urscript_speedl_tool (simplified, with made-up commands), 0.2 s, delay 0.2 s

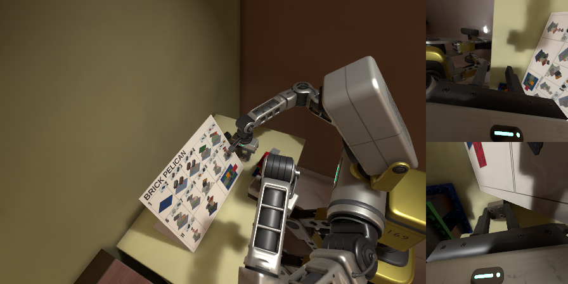R 79 833 663, 1 100 0, -87 0 50, 30. L 105 611 280, 0 100 0, -81 0 58, 39. Base. Camera 851, -6 73 68, 100 8 0

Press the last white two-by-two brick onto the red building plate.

right: speedl(in_tool([0.000, -0.008, -0.175, 0.00, 0.00, 0.03]), a=5)
right: rq_move(254)
left: speedl(in_tool([0.000, 0.000, 0.000, 0.00, 0.00, 0.00]), a=5)
left: rq_move(164)
set_base([0.000, 0.000, 0.00])
